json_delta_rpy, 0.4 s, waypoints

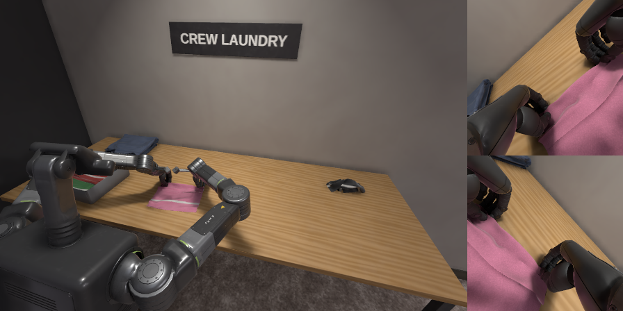R 672 -58 15, 2 1 -100, 94 33 2, 0, tips 16 47 119, 21 59 124, 4 56 123, -13 57 122, -28 59 109. L 641 116 14, 2 0 -100, -100 2 -2, 0, tips 18 -47 119, 21 -60 125, 4 -60 123, -13 -58 122, -28 -60 109. Base. Camera -155 -466 733, 84 22 -50, 27 -96 2

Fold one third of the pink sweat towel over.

{"right": {"position": {"x": -2.7, "y": -2.2, "z": -1.8}, "rotation": {"roll": 0.1, "pitch": -0.4, "yaw": 0.0}, "thumb": {"thumb_x": 2.1, "thumb_y": 17.4, "thumb_z": -8.0}, "index": {"index_x": -1.0, "index_y": -16.0, "index_z": -6.0}, "middle": {"middle_x": 1.1, "middle_y": -6.3, "middle_z": -2.0}, "ring": {"ring_x": 0.0, "ring_y": -3.5, "ring_z": 0.0}, "little": {"little_x": -0.1, "little_y": -3.6, "little_z": 0.0}}, "left": {"position": {"x": -3.1, "y": 0.7, "z": -1.0}, "rotation": {"roll": 0.1, "pitch": -0.6, "yaw": 0.0}, "thumb": {"thumb_x": 0.8, "thumb_y": -18.0, "thumb_z": -8.8}, "index": {"index_x": -1.0, "index_y": 18.0, "index_z": -6.8}, "middle": {"middle_x": 1.2, "middle_y": 6.5, "middle_z": -1.9}, "ring": {"ring_x": 0.0, "ring_y": 3.2, "ring_z": 0.0}, "little": {"little_x": -0.1, "little_y": 3.9, "little_z": 0.0}}, "base": {"forward": 0.0, "left": -0.1, "turn_left": 0.0}}
